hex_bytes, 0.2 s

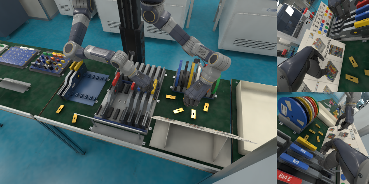R -11 740 564, 2 100 -2, 95 -3 -31, 22, tips 15 28 124, 23 65 126, 7 65 126, -10 40 60, -21 39 55. L 219 714 443, 8 99 -15, 88 0 47, 17, tips 15 -24 124, 15 -69 125, 6 -43 74, -10 -40 66, -22 -39 60. Base. Camera 1716, -5 80 59, 100 7 0

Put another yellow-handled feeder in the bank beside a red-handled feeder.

8365C17C7800800800C4080080080080D7FC8008008008008017FB80C8008008008037FD7FC800800800D06800800800800800800800800800800800800800800800800800800
